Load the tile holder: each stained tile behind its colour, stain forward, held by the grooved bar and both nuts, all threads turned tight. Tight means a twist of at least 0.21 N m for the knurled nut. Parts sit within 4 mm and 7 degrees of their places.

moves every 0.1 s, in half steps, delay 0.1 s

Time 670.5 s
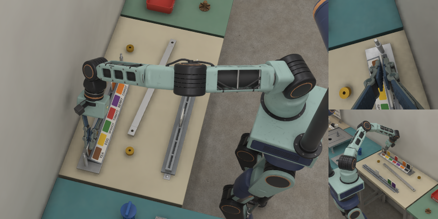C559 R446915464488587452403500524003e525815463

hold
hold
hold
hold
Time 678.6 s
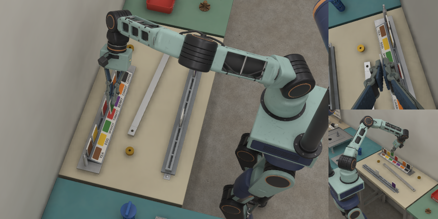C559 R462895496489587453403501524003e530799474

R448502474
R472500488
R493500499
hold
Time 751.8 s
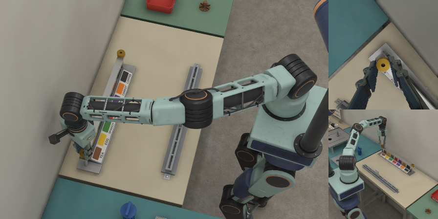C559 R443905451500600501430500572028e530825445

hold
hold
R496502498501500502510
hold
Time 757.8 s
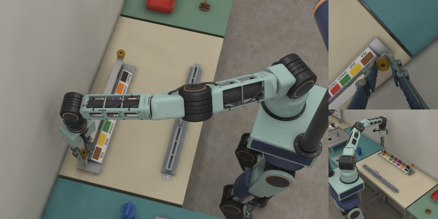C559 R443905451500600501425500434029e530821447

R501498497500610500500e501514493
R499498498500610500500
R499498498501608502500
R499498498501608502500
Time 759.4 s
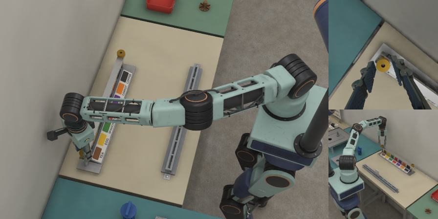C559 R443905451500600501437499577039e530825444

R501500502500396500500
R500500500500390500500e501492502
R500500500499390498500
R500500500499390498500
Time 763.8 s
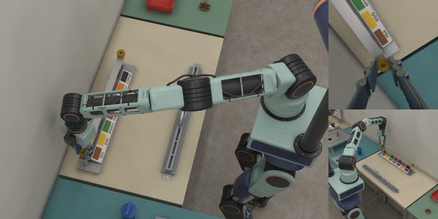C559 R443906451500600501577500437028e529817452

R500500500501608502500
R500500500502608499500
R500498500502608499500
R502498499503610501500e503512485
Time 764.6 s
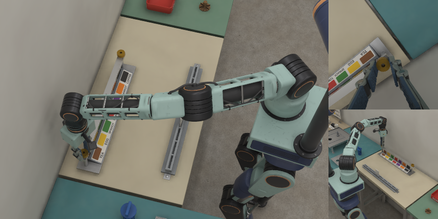C559 R443906451500600501432500427028e530821448

R500498500500608500500
R499498498501610502500
R499498498503608501500
R499498498501610502500
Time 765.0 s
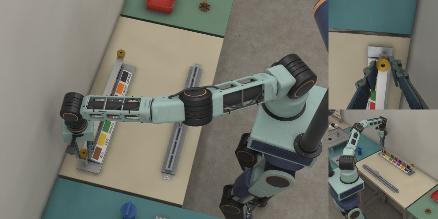C559 R443906451500600501400500500028e530823446

R499498498501610502500e502510492
R499498498501602502500
R499498498501564502500
R499498498501524502500
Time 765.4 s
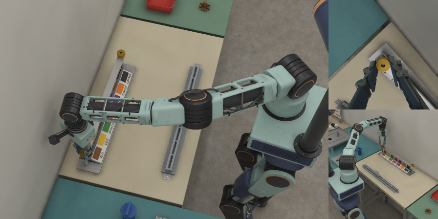C559 R443906451501600501431500572028e530826445

hold
hold
R497498499501498502510
hold
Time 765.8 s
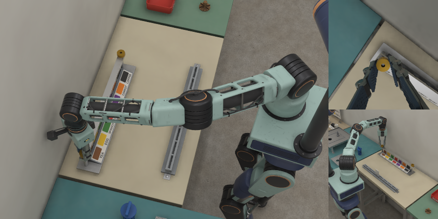C559 R443906451500600501439500579028e530826445

hold
R501500502
R501500502500492500500
R501500502499456498500
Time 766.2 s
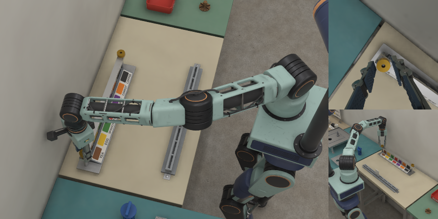C559 R443906451500600501438499579039e530825444

R501500502499416498500
R500500500500396500500e499492503
R500500500500394500500
R500502500499392498500e500498504
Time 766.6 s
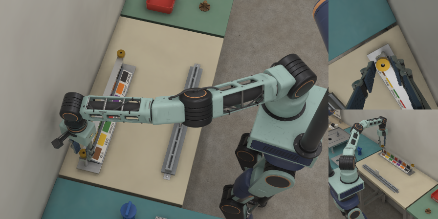C559 R443905451500600501407500538039e530824446

R500500500499394498500
R502500499500394500500
R499498498500392500500
R500500500499394498500
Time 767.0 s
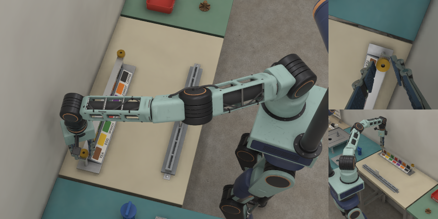C559 R443906451500600501409500460039e530822446

R501502502499394498500e497496506
R500500500499394498500
R501498497500394500500
R500500500500392500500
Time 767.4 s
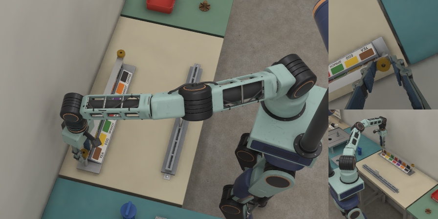C559 R443906451500600501465501406039e529821448

R501500502499392498500
R500500500499394498500e499494507
R500500500499396498500
R502502499499394498500
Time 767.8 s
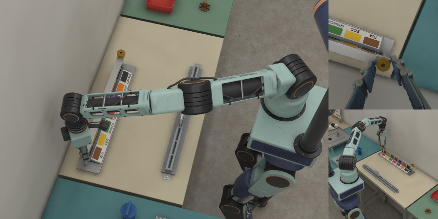C559 R443905451500600501543501410039e529818450

R498500501500392500500
R498500501500392500500e499492507
R502498499499392498500
R502500499499394498500
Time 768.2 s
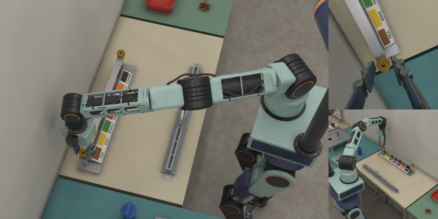C559 R443906451500600501595501468039e529816453

R500500500497394499500
R500500500500394500500e499492510
R500500500500400500500
R500500500500438500500
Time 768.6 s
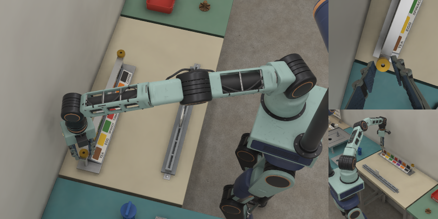C559 R443906451500600501589500546038e528815456

R498502501500478500500
R500502500
hold
R500500500500500500462
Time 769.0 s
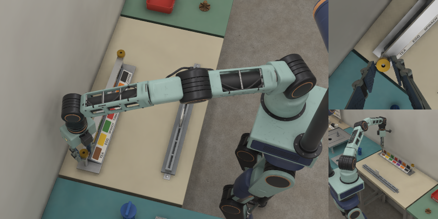C559 R443906451500600501573499568039e528814457

hold
hold
hold
hold
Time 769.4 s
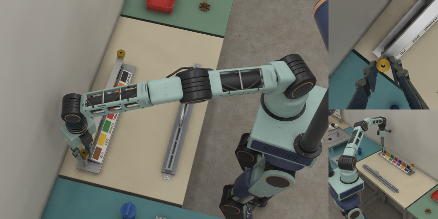C559 R443906451500600501573499569029e528814457

hold
R500500500500508500500
R500500500500544500500
R500500500500584500500e505508485
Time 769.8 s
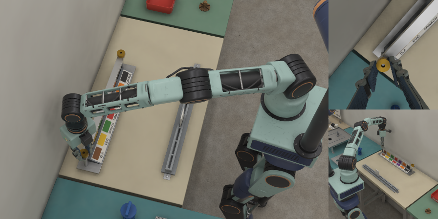C559 R443906451500600501574499567028e528814457

R500498500500602500500
R500498500501606502500
R500498500501606502500
R500498500501604502500
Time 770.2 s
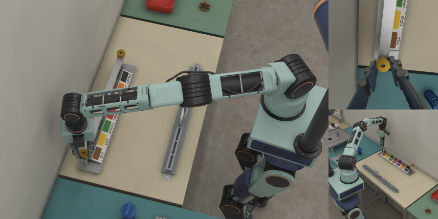C559 R443906451500600500600500503028e528816454

R500498500501604502500e500512484
R500498500501608502500
R500498500503606501500
R500498500503606501500
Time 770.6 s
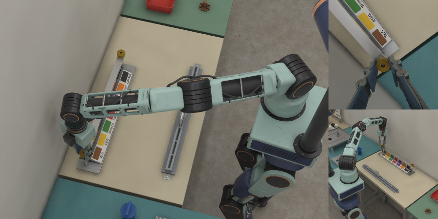C559 R443906451500600500573500431028e529818451

R500498500501606502500
R500498500501604502500e505510484
R500498500503606501500
R500498500503606501500
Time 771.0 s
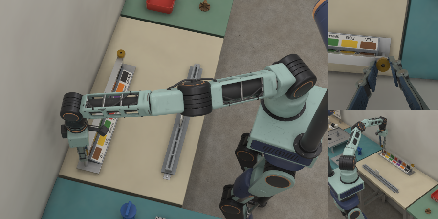C559 R443906451500600500502500400028e529820449

R500498500503606501500
R500496500503606501500
R500496500503606501500
R500496500503604501500e504514486
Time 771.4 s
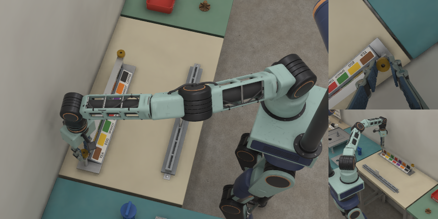C559 R443906451500600500430500429028e529821448

R500496500503606501500
R500496500503604501500
R499496498501586502500
R499496498500566500500
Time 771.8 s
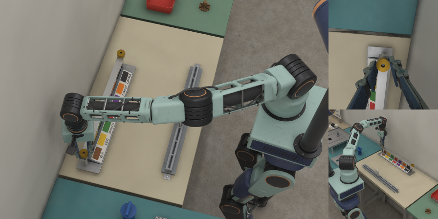C559 R443906451500600501400500499028e530824446

R499496498500550500500
R500496500500536500500
R500496500500520500500
R500496500500508500500
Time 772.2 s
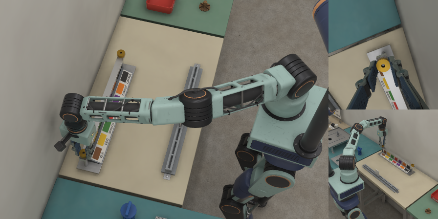C559 R443906451500600501407500537028e530824446

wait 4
R500492500
hold
hold
R500492500501518502500
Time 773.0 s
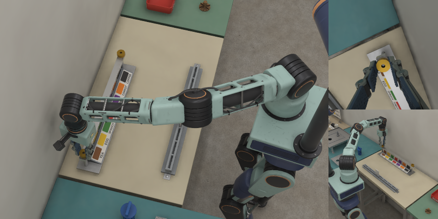C559 R443906451500600501408500539028e530824446

R500492500501530502500
R501492502500522500500
R501492502500510500500
hold
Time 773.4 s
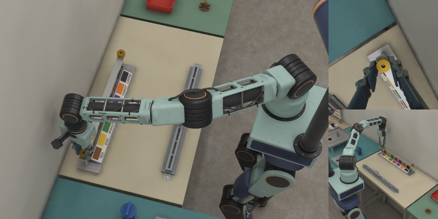C559 R443906451500600501413500550028e530824445

hold
R501492502500504500517
hold
hold
hold
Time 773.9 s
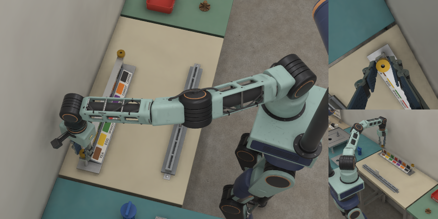C559 R442906451500600501414499551035e530824446

R502502499
R500504500500500500500
R502490499
R502466499e503490498
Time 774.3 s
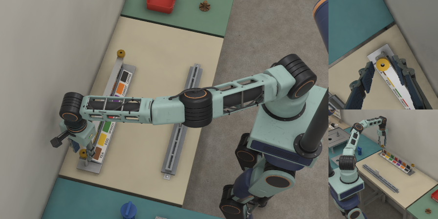C559 R443905451500600501414499552045e530824446

R503442498e510478497
R512422498498500504500e521452488
R527420491496500509524e549430465
R548432487495500516500e578416442
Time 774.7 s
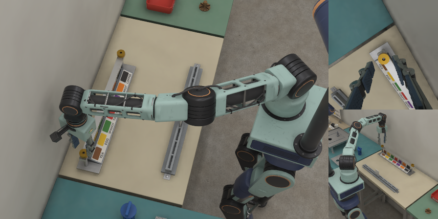C559 R444894451498600500414499552045e533818444

R564444482494500522500e602408433
R576452480492500526500e619406439
R583460480492500527500e624410455
R583464480492500527500e627416472
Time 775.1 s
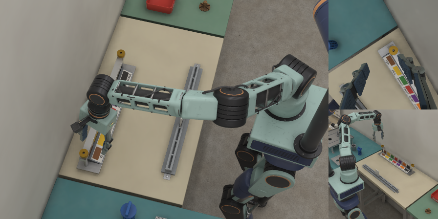C559 R456880447482598494415488552069e553798431

R575468483492500523500e611432490
R556476489495500516500
R534486495498500508500
R514494497499500503500
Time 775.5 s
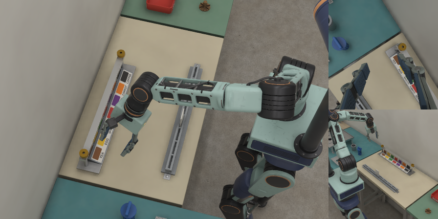C559 R472873443464593489419475553069e577783428

hold
hold
hold
hold
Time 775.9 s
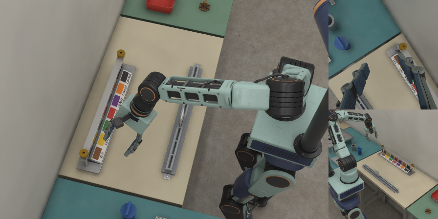C559 R474872443463592489419474553069e580781428

R500504500
hold
hold
hold
